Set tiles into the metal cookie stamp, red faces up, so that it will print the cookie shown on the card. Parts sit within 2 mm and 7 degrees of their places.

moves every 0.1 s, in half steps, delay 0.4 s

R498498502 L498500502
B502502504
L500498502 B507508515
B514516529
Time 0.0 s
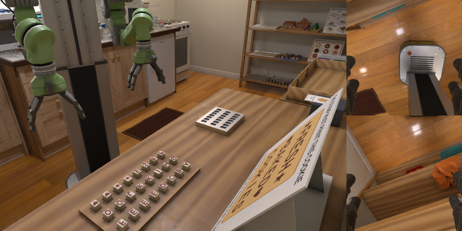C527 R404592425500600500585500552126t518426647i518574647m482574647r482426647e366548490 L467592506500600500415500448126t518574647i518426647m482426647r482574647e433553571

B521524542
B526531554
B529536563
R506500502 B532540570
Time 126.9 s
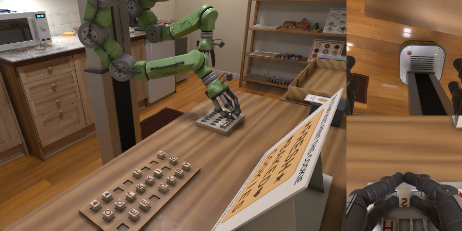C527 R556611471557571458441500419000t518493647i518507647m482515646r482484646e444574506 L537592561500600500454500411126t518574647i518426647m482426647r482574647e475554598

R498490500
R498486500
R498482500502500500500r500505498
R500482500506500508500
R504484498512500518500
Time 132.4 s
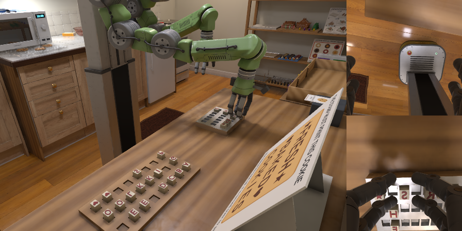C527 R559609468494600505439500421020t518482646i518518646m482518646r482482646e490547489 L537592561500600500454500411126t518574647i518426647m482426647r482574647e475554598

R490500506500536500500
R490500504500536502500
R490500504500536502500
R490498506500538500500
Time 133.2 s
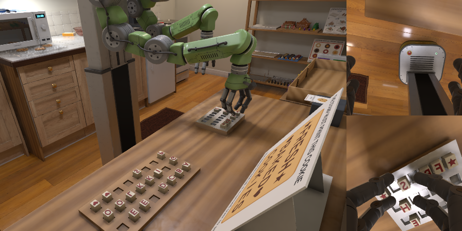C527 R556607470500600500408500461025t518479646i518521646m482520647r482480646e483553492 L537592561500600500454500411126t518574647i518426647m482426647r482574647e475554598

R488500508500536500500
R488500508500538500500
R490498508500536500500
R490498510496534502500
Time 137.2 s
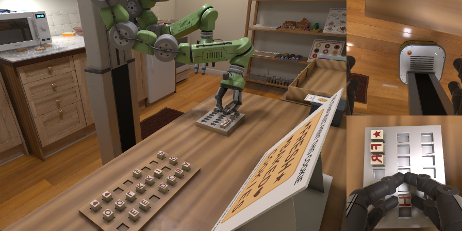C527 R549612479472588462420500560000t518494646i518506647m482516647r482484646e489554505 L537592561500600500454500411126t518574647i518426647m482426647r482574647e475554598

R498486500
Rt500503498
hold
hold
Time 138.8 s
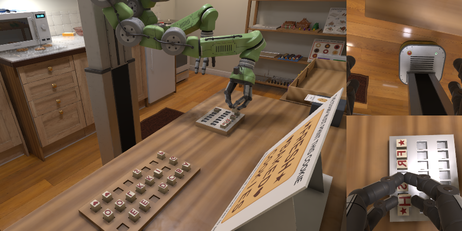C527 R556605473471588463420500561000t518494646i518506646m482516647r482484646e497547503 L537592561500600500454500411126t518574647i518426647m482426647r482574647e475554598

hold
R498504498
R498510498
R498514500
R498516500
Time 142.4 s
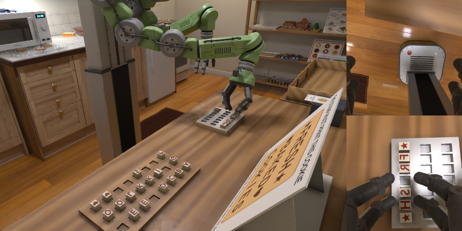C527 R555605469472588462420500560025t518480647i518521647m482521647r482480647e495549501 L537592561500600500454500411126t518574647i518426647m482426647r482574647e475554598

R436500412
R438500412
R438500412
R436500414
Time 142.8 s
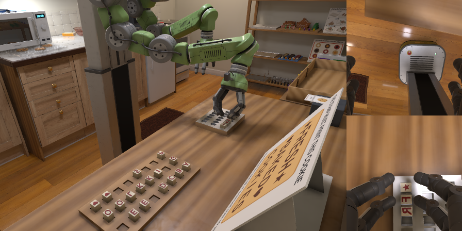C527 R543604453472589463420500560025t518480647i518521647m482521647r482480647e485553495 L537592561500600500454500411126t518574647i518426647m482426647r482574647e475554598

R436498414
R438498414
R438500414
R438498414
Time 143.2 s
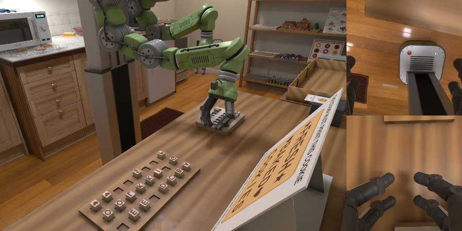C527 R529605433472589463420500560025t518480647i518521647m482521647r482480647e477556488 L537592561500600500454500411126t518574647i518426647m482426647r482574647e475554598

R438496414
R438498414
R436500414
R438498414
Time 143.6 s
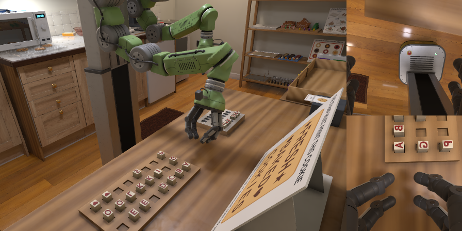C527 R515605414472589463420500560025t518480647i518521647m482521647r482480647e470558482 L537592561500600500454500411126t518574647i518426647m482426647r482574647e475554598

R438498414
R438496414
R438498416
R440498416
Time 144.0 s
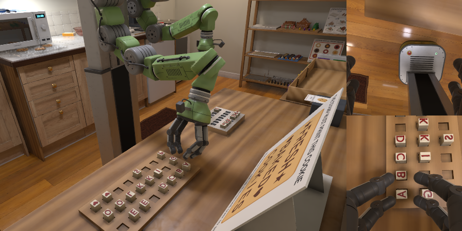C527 R501605395472589463420500561025t518480647i518521647m482521647r482480647e466558474 L537592561500600500454500411126t518574647i518426647m482426647r482574647e475554598

R446504424
R454512434
R466516452
R478514470
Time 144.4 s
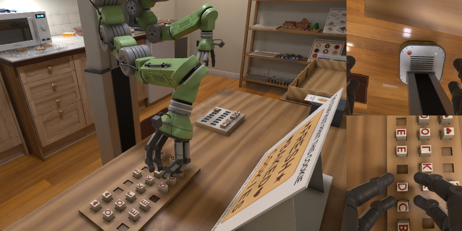C527 R488605376471588463420500561025t518480647i518521647m482521647r482480647e463555463 L537592561500600500454500411126t518574647i518426647m482426647r482574647e475554598

R488506488
hold
hold
hold
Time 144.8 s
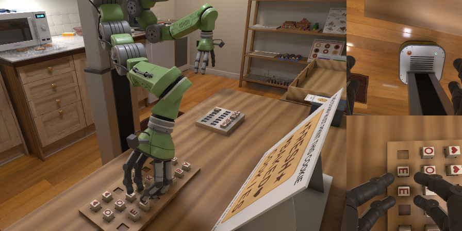C527 R477607361471589463420499561025t518480647i518521647m482521647r482480647e461552453 L537592560500600500454500411126t518574647i518426647m482426647r482574647e475554598

R500498502
hold
R500498502
R502498504
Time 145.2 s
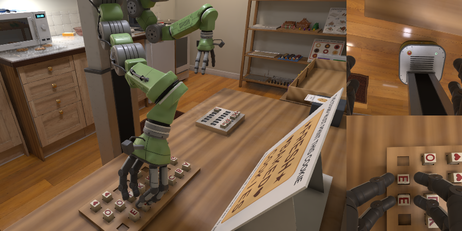C527 R476609359472588463420500560025t518480647i518521647m482521647r482480647e460552452 L537592561500600500454500411126t518574647i518426647m482426647r482574647e475554598

hold
hold
hold
R498506504
R498514504
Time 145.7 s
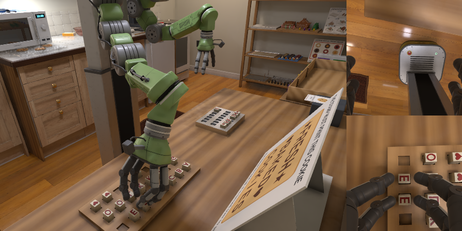C527 R476609359472588462420500560025t518480647i518521647m482521647r482480647e461552452 L537592560500600500454500411126t518574647i518426647m482426647r482574647e475554598

R500518504e502494498
R500514502t500503500i500497500m500497500r500503500e502492498
R500510504t500505500i500495500m500495500r500505500e500498498
R498506504t500505500i500495500m500495500e500504500
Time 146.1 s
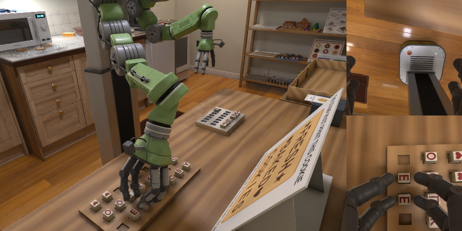C527 R476610359472588463420500560025t518480647i518521647m482521647r482480647e461552453 L537592560500600500454500411126t518574647i518426647m482426647r482574647e475554598

Rt500505500i500495500m500495500r500505500e500502500
Rt500505500i500495500m500499500r500501500
Rt500505500i500495500
R500500504t500505500i500495500r500500499
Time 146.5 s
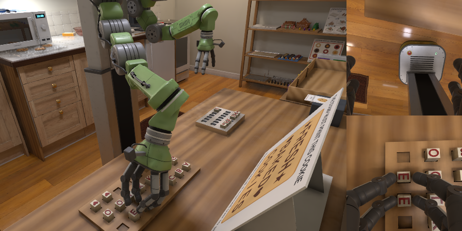C527 R476613359472588463420500560018t518483647i518518647m482518647r482482647e461551452 L537592560500600500454500411126t518574647i518426647m482426647r482574647e475554598

Rt500505500i500494500
Rt500505500i500494500
Rt500504500i500494500
Rt500501499i500497498m500495498r500504499
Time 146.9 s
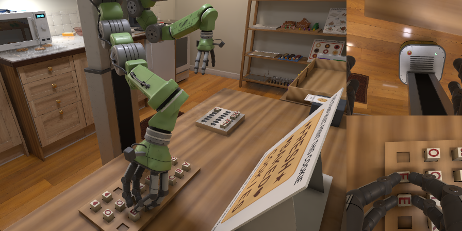C527 R476613359472588462420500560007t518489647i518512647m482517647r482483647e461551452 L537592560500600500454500411126t518574647i518426647m482426647r482574647e475554598

Rt500505497i500492495m500489496r500509497
R498496502t500502498i500496497m500493498r500505499
R498492502
R500488502
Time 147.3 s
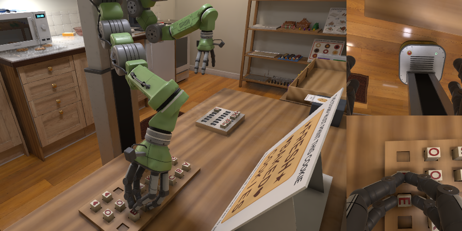C527 R476614359472588462420500560000t518494647i518508648m482517647r482483646e461552453 L537592560500600500454500411126t518574647i518426647m482426647r482574647e475554598

R500482502r500505498
R500476502
R498472502
R498476502m500495498
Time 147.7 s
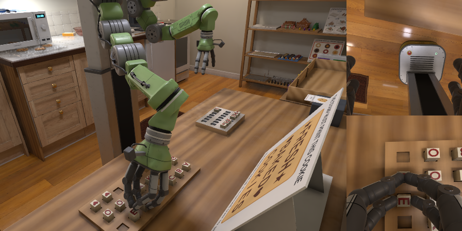C527 R476613359472588463420500560000t518494646i518507646m482515647r482483647e461552453 L537592560500600500454500411126t518574647i518426647m482426647r482574647e475554598

R498484502
hold
hold
hold
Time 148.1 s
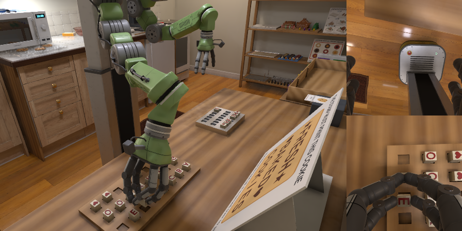C527 R476608359472588462420500560000t518494646i518507646m482515647r482483646e461551453 L537592560500600500454500411126t518574647i518426647m482426647r482574647e475554598

R504488508
R508480514
R518478530
R532482550
R546486570
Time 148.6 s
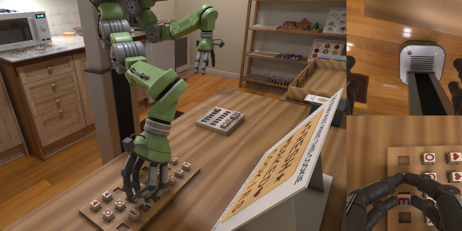C527 R476607359472588462420500560000t518494646i518507646m482515646r482483646e461550453 L537592560500600500454500411126t518574647i518426647m482426647r482574647e475554598

R556492584
R562496592
R562498594
R562498592
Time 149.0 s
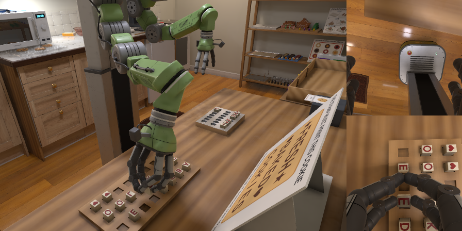C527 R480604365472588462420500560000t518494646i518507646m482515646r482483646e461552457 L537592560500600500454500411126t518574647i518426647m482426647r482574647e475554598

R562500592
R562500592
R562500592502500500500
R562500592
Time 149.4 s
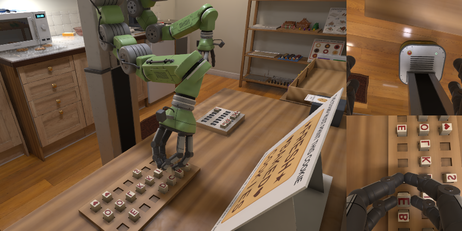C527 R493603384472588462420501560000t518494646i518507646m482515646r482483646e464556469 L537592561500600500454500411126t518574647i518426647m482426647r482574647e475554598

R562500592
R562498592
R560498590
R560498590
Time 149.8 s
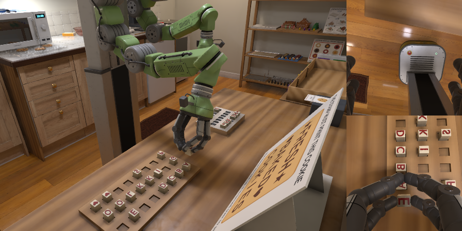C527 R507603403472588462420501560000t518494646i518507646m482515646r482483646e468557478 L537592561500600500454500411126t518574647i518426647m482426647r482574647e475554598

R560500590
R562500592
R560498590
R560498590
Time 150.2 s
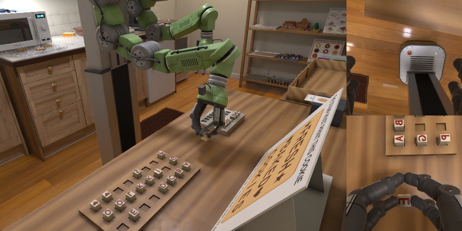C527 R521603423472588462420500560000t518494646i518507646m482515646r482483646e473556485 L537592561500600500454500411126t518574647i518426647m482426647r482574647e475554598

R558500588
R552504580
R546508570
R534510552
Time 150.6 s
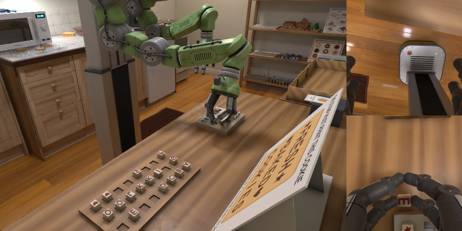C527 R535603442472588462420500560000t518494646i518507646m482515646r482483646e480554492 L537592561500600500454500411126t518574647i518426647m482426647r482574647e475554598

R522508534
R508506516
R500502504
hold
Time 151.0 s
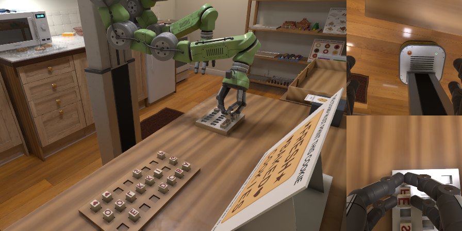C527 R547604460471588462420500560000t518494646i518507646m482515646r482483646e489551497 L537592561500600500454500411126t518574647i518426647m482426647r482574647e475554599

hold
hold
hold
R496498500
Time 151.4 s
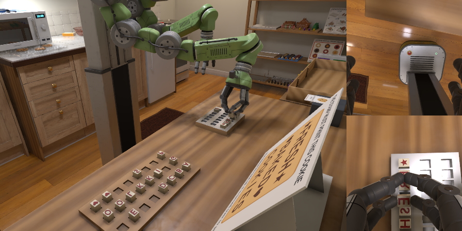C527 R551605464472588462420500560000t518494646i518507646m482515646r482483646e492550499 L537592561500600500454500411126t518574647i518426647m482426647r482574647e475554599

hold
R496498498
hold
hold
hold
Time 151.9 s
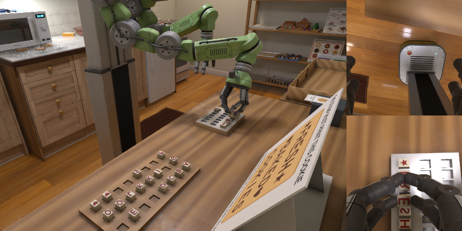C527 R550605464472588463420500560000t518494646i518507646m482515646r482483646e492550499 L537592561500600500454500411126t518574647i518426647m482426647r482574647e475554599

R498504502
R498510502
R498516500
R498518500
R498516500
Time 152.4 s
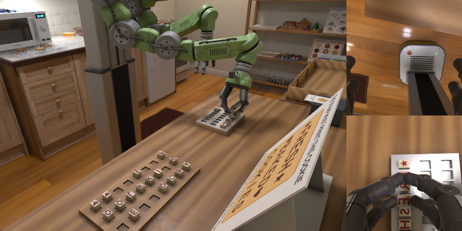C527 R550605464472588463420500560000t518494646i518507646m482515646r482483646e491550499 L537592561500600500454500411126t518574647i518426647m482426647r482574647e475554599

R498514500
R498514500
R498510500
R496506500
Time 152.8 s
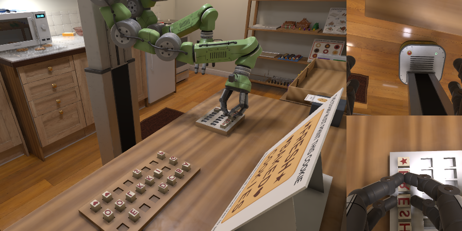C527 R550609464472588463420500560000t518494646i518507646m482515646r482483646e492552499 L537592561500600500454500411126t518574647i518426647m482426647r482574647e475554599

hold
hold
R498498500
Ri500497499
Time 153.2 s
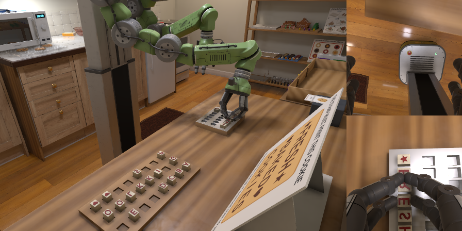C527 R550612464472588463420500560000t518494646i518507646m482515646r482483646e492553499 L537592561500600500454500411126t518574647i518426647m482426647r482574647e475554599

Rt500498500i500501499m500497499r500503499
Rt500491501i500508501m500501500r500499500
Rt500487501i500512501m500504500r500497500
Ri500512501m500504500
Rt500494500m500504500
Rm500502500
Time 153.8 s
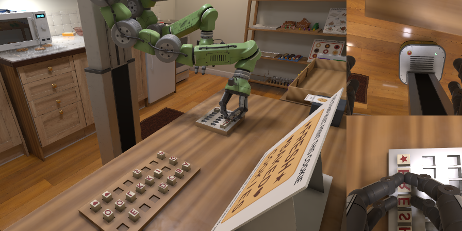C527 R550612464472588463420500560000t518493646i518507646m482515646r482483646e492553499 L537592561500600500454500411126t518574647i518426647m482426647r482574647e475554599

hold
hold
hold
R498488500
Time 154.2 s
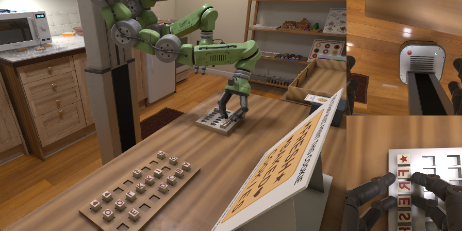C527 R550612464472588463420500560022t518481647i518519647m482519647r482480646e492553499 L537592561500600500454500411126t518574647i518426647m482426647r482574647e475554599

R498478500
R492472496
R486470490
R472474474
R456480458
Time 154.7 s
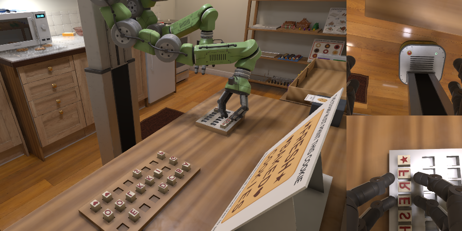C527 R550610464472588463420500560024t518480647i518520647m482520647r482480646e492553499 L537592561500600500454500411126t518574647i518426647m482426647r482574647e475554599

R440490440
R428496428
R422500424
R422498424
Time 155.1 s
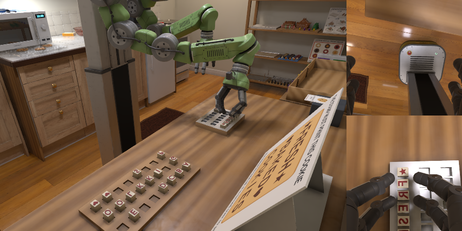C527 R546605460472589463420500560024t518480647i518520647m482520647r482480646e489552498 L537592561500600500454500411126t518574647i518426647m482426647r482574647e475554599

R422498424
R424498424
R424500426
R424500426
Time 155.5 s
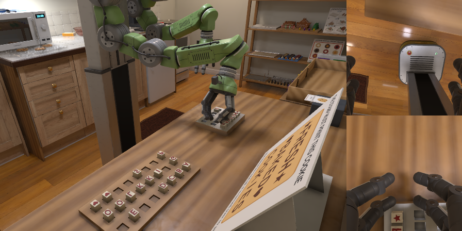C527 R531604445473589463420500560024t518480647i518520647m482520647r482480646e477556494 L537592561500600500454500411126t518574647i518426647m482426647r482574647e475554598

R422500424
R424498424
R424498426
R424498426
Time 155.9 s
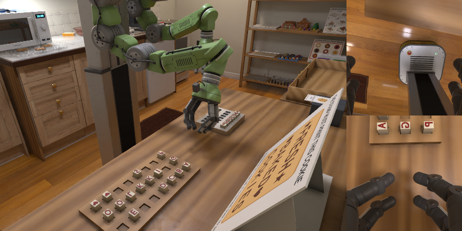C527 R514604428472589463420500560024t518480647i518520647m482520647r482480646e466559490 L537592561500600500454500411126t518574647i518426647m482426647r482574647e475554598

R422498426
R424498426
R424498426
R424498426
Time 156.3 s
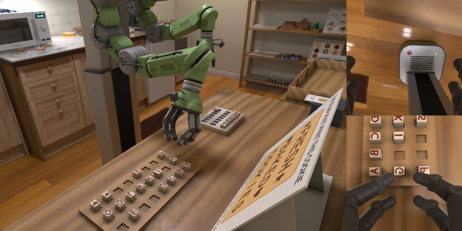C527 R497604412472589463420500560024t518480647i518520647m482520647r482480646e459561486 L537592561500600500454500411126t518574647i518426647m482426647r482574647e475554598

R424498426
R426498426
R424498426
R426500428
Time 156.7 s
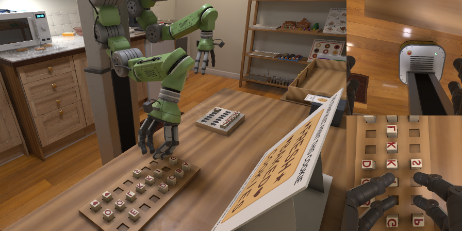C527 R480604395472589463420500560024t518480647i518520647m482520647r482480646e454562481 L537592561500600500454500411126t518574647i518426647m482426647r482574647e475554598

R434506434
R442510444
R456514458
R472514474
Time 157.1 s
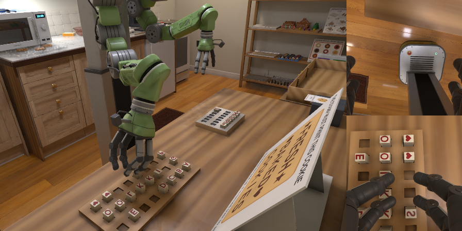C527 R464604379472589463420500560024t518480647i518520647m482520647r482480646e451561473 L537592561500600500454500411126t518574647i518426647m482426647r482574647e475554598

R488506490
R496500498
R500498502
hold
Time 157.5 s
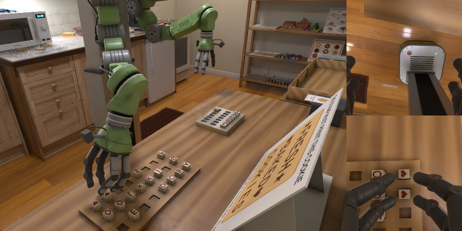C527 R452607367472589463420500560024t518480647i518520647m482520647r482480646e448559464 L537592560500600500454500411126t518574647i518426647m482426647r482574647e475554598

hold
hold
R500498504
hold
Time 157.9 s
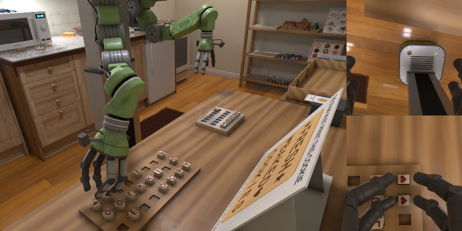C527 R451608366472588463420500560024t518480647i518520647m482520647r482480646e447559463 L537592561500600500454500411126t518574647i518426647m482426647r482574647e475554598

R500496504
R500496504
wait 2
R500508502
R502516504
